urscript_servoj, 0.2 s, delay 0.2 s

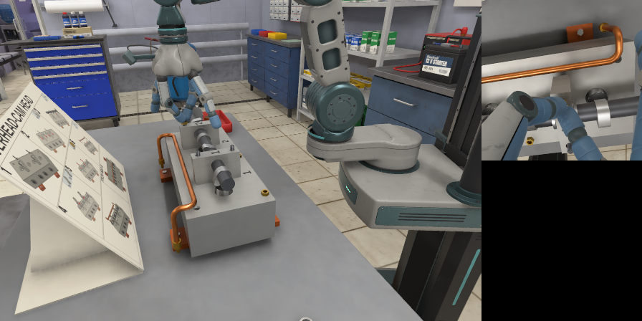R joints -9 1 7 91 -1 82 131, 577 81 184, 0 0 -100, -53 -85 0, 0, tips 0 -6 157, 101 0 154, 0 7 157, -101 0 154. Torso joints 546. Base. Camera 386 738 413, 8 -88 -47, -100 -8 -3
servoj([-0.1587, 0.0092, 0.1297, 1.5906, -0.0120, 1.4247, 2.2871])
rq_move(255)
set_thumb([0.000, -0.006, 0.157])
set_index([0.101, 0.000, 0.154])
set_middle([0.000, 0.007, 0.157])
set_ring([-0.101, 0.000, 0.154])
set_torso([0.546])
set_base([0.000, 0.000, 0.0000])

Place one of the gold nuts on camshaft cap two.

servoj([-0.0894, -0.0950, 0.1305, 1.5944, -0.0088, 1.4172, 1.7703])
rq_move(225)
set_thumb([0.000, -0.019, 0.157])
set_index([0.124, 0.000, 0.139])
set_middle([0.000, 0.019, 0.157])
set_ring([-0.123, 0.000, 0.139])
set_base([0.000, 0.000, 0.0002])
